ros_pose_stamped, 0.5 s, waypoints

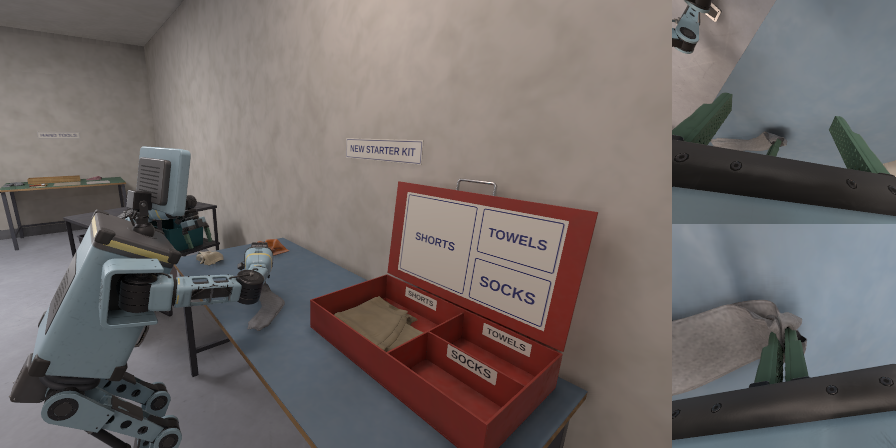R 582 67 870, 12 36 -93, -6 93 35, 5. L 398 338 1032, 15 -28 -95, 88 47 1, 110. Base. Camera -1 -1330 1561, 57 78 -26, 81 -59 1
right_pose: {position: {x: 0.5823, y: 0.0665, z: 0.8702}, orientation: {x: -0.018, y: 0.981, z: 0.180, w: 0.063}}
right_gripper: {position: 0.0048}
left_pose: {position: {x: 0.3981, y: 0.3378, z: 1.0324}, orientation: {x: 0.508, y: 0.846, z: -0.081, w: 0.140}}
left_gripper: {position: 0.1100}
base: {forward: 0.0000, left: 0.0000, turn_left: 0.000}

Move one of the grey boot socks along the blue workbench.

right_pose: {position: {x: 0.5825, y: 0.0450, z: 0.8670}, orientation: {x: -0.029, y: 0.936, z: 0.348, w: 0.050}}
right_gripper: {position: 0.0000}
left_pose: {position: {x: 0.3981, y: 0.3377, z: 1.0326}, orientation: {x: 0.508, y: 0.846, z: -0.081, w: 0.139}}
base: {forward: 0.0001, left: -0.0001, turn_left: 0.000}
